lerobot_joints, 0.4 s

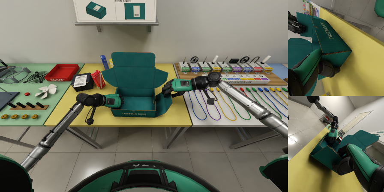R joints 29 53 -36 100 111 -58 -77, 447 -134 966, 17 39 -90, 1 92 40, 12, tips 15 36 121, 21 61 123, 4 66 124, -13 63 122, -27 66 109. L joints 4 36 -18 111 52 -58 -83, 464 173 872, 60 11 -79, 1 99 14, 7, tips 15 -36 124, 20 -58 125, 4 -58 125, -12 -58 122, -27 -60 109. Torso joints 340. Base. Head 0 48. Camera 95 -1 1392, 64 0 -77, 0 -100 0
{"right_j1.pos": 29.3, "right_j2.pos": 53.2, "right_j3.pos": -36.0, "right_j4.pos": 100.0, "right_j5.pos": 111.4, "right_j6.pos": -58.2, "right_j7.pos": -76.9, "right_grip.pos": 12, "right_thumb_x.pos": 15.2, "right_thumb_y.pos": 36.5, "right_thumb_z.pos": 121.3, "right_index_x.pos": 20.6, "right_index_y.pos": 60.8, "right_index_z.pos": 123.4, "right_middle_x.pos": 4.0, "right_middle_y.pos": 65.7, "right_middle_z.pos": 123.8, "right_ring_x.pos": -12.7, "right_ring_y.pos": 63.1, "right_ring_z.pos": 122.0, "right_little_x.pos": -27.0, "right_little_y.pos": 65.7, "right_little_z.pos": 109.5, "left_j1.pos": 4.4, "left_j2.pos": 36.0, "left_j3.pos": -17.7, "left_j4.pos": 110.9, "left_j5.pos": 52.3, "left_j6.pos": -57.6, "left_j7.pos": -82.8, "left_grip.pos": 8, "left_thumb_x.pos": 14.6, "left_thumb_y.pos": -36.0, "left_thumb_z.pos": 124.3, "left_index_x.pos": 20.3, "left_index_y.pos": -58.1, "left_index_z.pos": 125.5, "left_middle_x.pos": 4.0, "left_middle_y.pos": -58.3, "left_middle_z.pos": 125.4, "left_ring_x.pos": -12.3, "left_ring_y.pos": -58.4, "left_ring_z.pos": 121.8, "left_little_x.pos": -27.0, "left_little_y.pos": -60.3, "left_little_z.pos": 109.4, "t1.pos": 339.6, "forward.pos": 0.0, "left.pos": 0.0, "turn_left.pos": 0.0, "pan.pos": -0.1, "tilt.pos": 48.1}

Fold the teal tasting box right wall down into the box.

{"right_j1.pos": 43.4, "right_j2.pos": 45.2, "right_j3.pos": -47.1, "right_j4.pos": 106.0, "right_j5.pos": 90.7, "right_j6.pos": -59.5, "right_j7.pos": -52.3, "right_grip.pos": 10, "right_thumb_x.pos": 15.5, "right_thumb_y.pos": 33.0, "right_thumb_z.pos": 123.1, "right_index_x.pos": 20.9, "right_index_y.pos": 61.5, "right_index_z.pos": 124.4, "right_middle_x.pos": 4.0, "right_middle_y.pos": 64.4, "right_middle_z.pos": 124.5, "right_ring_x.pos": -12.7, "right_ring_y.pos": 63.1, "right_ring_z.pos": 122.0, "right_little_x.pos": -27.0, "right_little_y.pos": 63.7, "right_little_z.pos": 109.5, "left_j1.pos": 3.9, "left_j2.pos": 35.9, "left_j3.pos": -17.8, "left_j4.pos": 110.7, "left_j5.pos": 51.5, "left_j6.pos": -56.6, "left_j7.pos": -83.1, "left_grip.pos": 0, "left_thumb_x.pos": 15.6, "left_thumb_y.pos": -39.0, "left_thumb_z.pos": 123.4, "left_index_x.pos": 21.3, "left_index_y.pos": -56.1, "left_index_z.pos": 124.5, "left_middle_x.pos": 4.4, "left_middle_y.pos": -58.2, "left_middle_z.pos": 124.9, "left_ring_x.pos": -12.3, "left_ring_y.pos": -57.9, "left_ring_z.pos": 121.9, "left_little_x.pos": -27.1, "left_little_y.pos": -60.4, "left_little_z.pos": 109.3, "t1.pos": 339.4, "forward.pos": -0.1, "left.pos": 0.0, "turn_left.pos": 0.0, "pan.pos": 0.0, "tilt.pos": 48.1}
